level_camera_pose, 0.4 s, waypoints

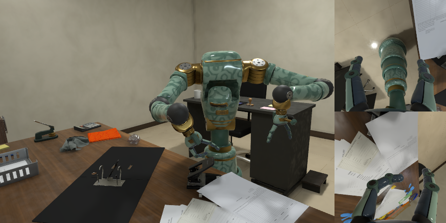R 101 321 687, 46 89 3, 84 -44 31, 31, tips 0 13 81, 0 55 94. L 412 327 841, 0 100 0, -96 0 -27, 83, tips 0 50 96, 0 -49 97. Camera 1241, -1 23 97, 100 6 0
R525580422546589503584456531031t500500500i500500500 L603582460500600500404500473083t500500500i500500500

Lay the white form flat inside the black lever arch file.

R524585427553584514581446522031i500499501
